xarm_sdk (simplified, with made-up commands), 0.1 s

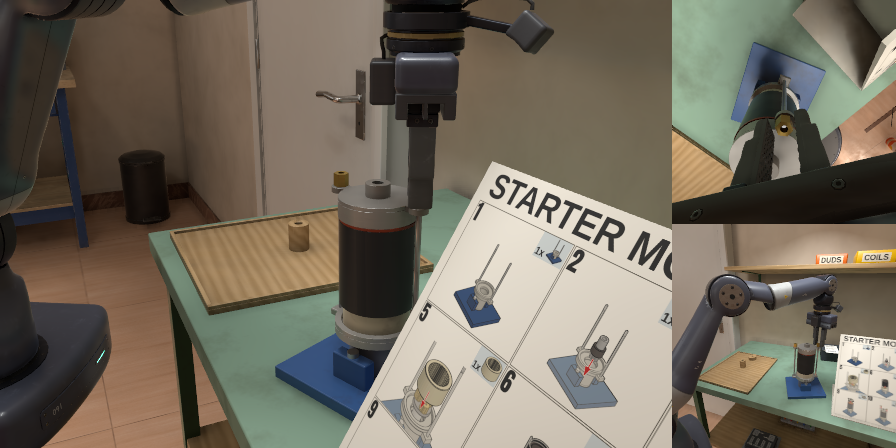R 602 -106 222, 0 0 -100, -1 -100 0, 21. Camera 577 -656 394, -9 93 -35, 100 9 -1
arm.set_servo_cartesian([602.1, -105.7, 222.0, -179.9, -0.3, -0.3])
arm.set_gripper_position(166)

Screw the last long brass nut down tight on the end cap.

arm.set_servo_cartesian([602.2, -106.5, 225.2, -179.8, -0.3, -0.3])
arm.set_gripper_position(212)
